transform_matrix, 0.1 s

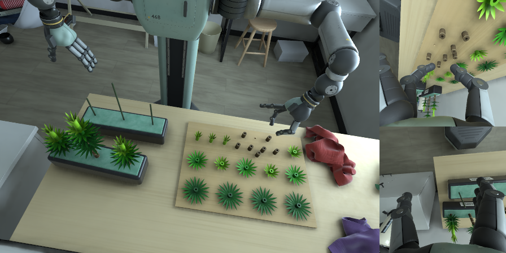R 371 -318 252, 0 0 -100, 0 100 0, 126, tips 0 -75 145, 23 74 147, 0 74 147, -23 74 147. L 429 489 129, 20 -37 -91, 89 45 1, 30, tips 0 25 145, 23 -103 129, 0 -23 146, -23 -103 129. Base. Camera 936 159 805, -55 -1 -84, -14 99 8
right matrix: -1.000 0.000 0.002 0.371 0.000 1.000 0.000 -0.318 -0.002 0.000 -1.000 0.252; gripper: 0.126; thumb: 0.000 -0.075 0.145; index: 0.023 0.074 0.147; middle: 0.000 0.074 0.147; ring: -0.023 0.074 0.147
left matrix: -0.403 0.894 0.198 0.429 0.816 0.448 -0.365 0.489 -0.415 0.014 -0.910 0.129; gripper: 0.030; thumb: 0.000 0.025 0.145; index: 0.023 -0.103 0.129; middle: 0.000 -0.023 0.146; ring: -0.023 -0.103 0.129
base: 0.000 0.000 0.000

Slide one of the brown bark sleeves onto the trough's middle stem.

right matrix: -1.000 0.000 0.004 0.371 0.000 1.000 0.000 -0.318 -0.004 0.000 -1.000 0.252
left matrix: -0.509 0.842 0.178 0.443 0.772 0.538 -0.338 0.486 -0.381 -0.035 -0.924 0.122; thumb: 0.000 0.024 0.144; index: 0.023 -0.103 0.128; ring: -0.023 -0.103 0.128
